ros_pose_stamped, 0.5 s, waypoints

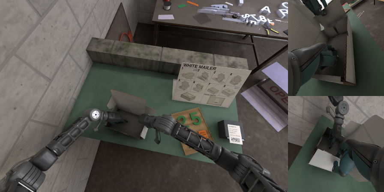R 364 -21 980, 0 -1 -100, 55 84 -1, 0, tips 16 32 108, 20 49 108, 7 45 63, -10 44 55. L 424 165 870, 0 -1 -100, -8 100 -1, 0, tips 33 -78 95, 29 -110 122, 5 -40 64, -10 -38 59. Base. Head -5 66. Camera 220 -5 1738, 41 -4 -91, -9 -100 0
right_pose: {position: {x: 0.3644, y: -0.0207, z: 0.9796}, orientation: {x: 0.286, y: 0.958, z: -0.004, w: 0.003}}
right_gripper: {position: 0.0000}
right_thumb: {thumb_x: 0.0160, thumb_y: 0.0324, thumb_z: 0.1078}
right_index: {index_x: 0.0199, index_y: 0.0490, index_z: 0.1077}
right_middle: {middle_x: 0.0066, middle_y: 0.0447, middle_z: 0.0633}
right_ring: {ring_x: -0.0104, ring_y: 0.0436, ring_z: 0.0553}
left_pose: {position: {x: 0.4240, y: 0.1650, z: 0.8702}, orientation: {x: -0.042, y: 0.999, z: -0.003, w: 0.000}}
left_gripper: {position: 0.0000}
left_thumb: {thumb_x: 0.0329, thumb_y: -0.0777, thumb_z: 0.0947}
left_index: {index_x: 0.0290, index_y: -0.1098, index_z: 0.1215}
left_middle: {middle_x: 0.0053, middle_y: -0.0398, middle_z: 0.0643}
left_ring: {ring_x: -0.0099, ring_y: -0.0378, ring_z: 0.0588}
base: {forward: 0.0000, left: 0.0000, turn_left: 0.000}
head: {pan: -0.088, tilt: 1.151}

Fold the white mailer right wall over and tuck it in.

right_pose: {position: {x: 0.3439, y: -0.0665, z: 0.9825}, orientation: {x: 0.288, y: 0.958, z: -0.002, w: 0.002}}
right_gripper: {position: 0.0317}
right_thumb: {thumb_x: 0.0153, thumb_y: 0.0128, thumb_z: 0.1087}
right_index: {index_x: 0.0164, index_y: 0.0733, index_z: 0.1073}
right_middle: {middle_x: 0.0067, middle_y: 0.0442, middle_z: 0.0713}
right_ring: {ring_x: -0.0104, ring_y: 0.0414, ring_z: 0.0625}
left_pose: {position: {x: 0.4183, y: 0.1673, z: 0.8575}, orientation: {x: -0.041, y: 0.999, z: 0.025, w: 0.000}}
left_thumb: {thumb_x: 0.0327, thumb_y: -0.0783, thumb_z: 0.0942}
left_index: {index_x: 0.0264, index_y: -0.0986, index_z: 0.1253}
left_middle: {middle_x: 0.0053, middle_y: -0.0398, middle_z: 0.0642}
left_ring: {ring_x: -0.0100, ring_y: -0.0378, ring_z: 0.0591}
